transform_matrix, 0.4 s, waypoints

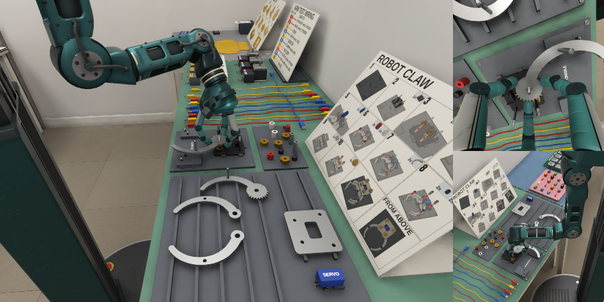R 331 -47 46, -2 -1 -100, -19 98 -1, 44, tips 0 -30 152, 27 16 152, -26 15 151. Base. Camera 17 -581 446, 43 69 -58, 84 -54 -2
matrix: -0.981 -0.194 -0.022 0.331 -0.194 0.981 -0.013 -0.047 0.024 -0.009 -1.000 0.046; gripper: 0.044; thumb: 0.000 -0.030 0.152; index: 0.027 0.016 0.152; middle: -0.026 0.015 0.151
base: 0.000 0.000 0.000

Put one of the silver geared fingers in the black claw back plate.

matrix: -0.981 -0.195 -0.022 0.331 -0.195 0.981 -0.014 -0.047 0.024 -0.009 -1.000 0.032; gripper: 0.030; thumb: 0.000 -0.022 0.150; index: 0.018 0.010 0.149; middle: -0.016 0.010 0.148
